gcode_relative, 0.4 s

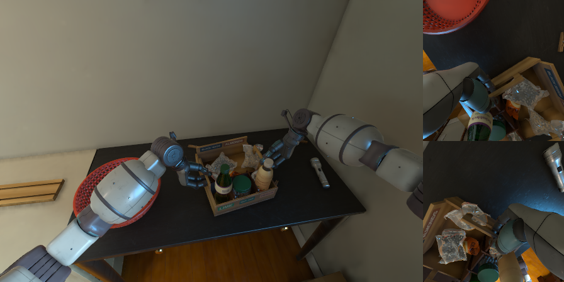R 761 -142 875, -41 78 -47, 19 -43 -88, 4, tips 21 51 151, 29 75 154, 6 77 154. L 646 101 877, 39 -79 -47, 21 -42 88, 6, tips 21 -50 152, 29 -76 154, 6 -77 154. Base. Head 8 42. Camera 145 12 1531, 73 10 -67, 14 -99 0

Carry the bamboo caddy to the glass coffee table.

T1 G91 G1 X-0.5 Y-0.1 Z41.7 A0.0 B0.0 C0.0 S0.0
T1 M100 (thumb) -0.4 -0.8 1.2
T2 G91 G1 X-0.7 Y-0.4 Z42.3 A0.0 B0.0 C0.0 S0.3
T2 M100 (thumb) -1.3 1.4 -0.2
T2 M100 (index) -0.1 1.3 -0.8
T2 M100 (middle) 0.3 0.5 -1.0
